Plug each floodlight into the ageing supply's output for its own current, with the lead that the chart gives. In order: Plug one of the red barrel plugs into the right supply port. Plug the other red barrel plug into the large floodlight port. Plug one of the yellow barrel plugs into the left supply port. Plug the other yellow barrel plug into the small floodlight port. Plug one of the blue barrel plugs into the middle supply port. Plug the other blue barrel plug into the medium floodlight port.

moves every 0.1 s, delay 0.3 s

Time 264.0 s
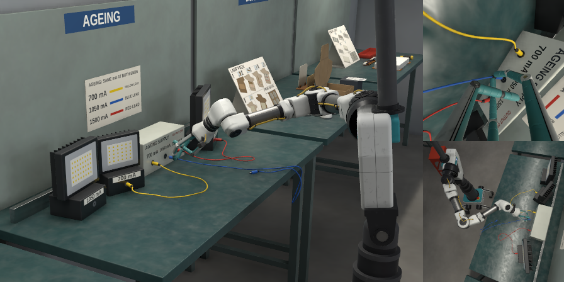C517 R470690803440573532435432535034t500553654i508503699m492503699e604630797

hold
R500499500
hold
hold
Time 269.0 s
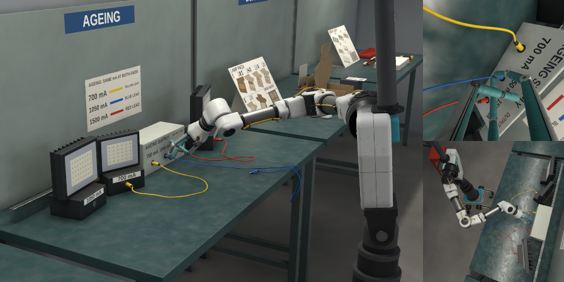C517 R466691807441574532435432535035t500553654i509504700m493504700e601631796

Ri497499500m502500501
Ri496499500m503499500
hold
hold
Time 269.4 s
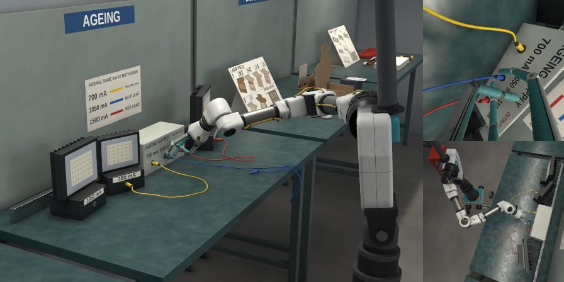C517 R467691807441574532435432535051t500553654i519510700m481510700e601631796

R505490497e504493502
R511481494
R521471489
R532467484500499500500
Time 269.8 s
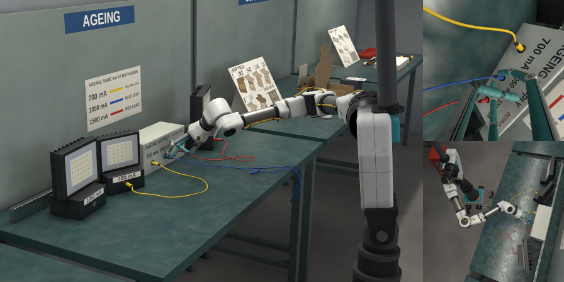C517 R467691807441574532435432535047t500553654i516509700m484509700e601631796

R548470484500493499500
R562478486500485499500
R574488491500477498500
R580496495499471498500
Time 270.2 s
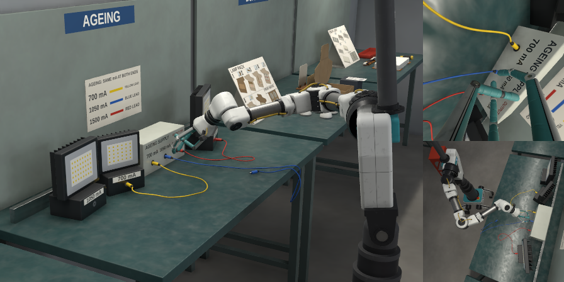C517 R473683804440573532435432535047t500553654i515509700m484509700e605628798

R583501497499468498500
R583503498499466498500
R584504499500465498500
R583504500500465498500e572476479
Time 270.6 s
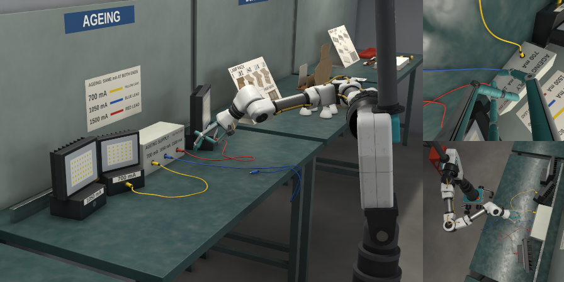C517 R495680801436575518428434519047t500553654i515509700m484509700e628621801

R582503500500465498500e561481478
R580503499499466498500e551491479
R573503497499468499500
R565502496499471499500
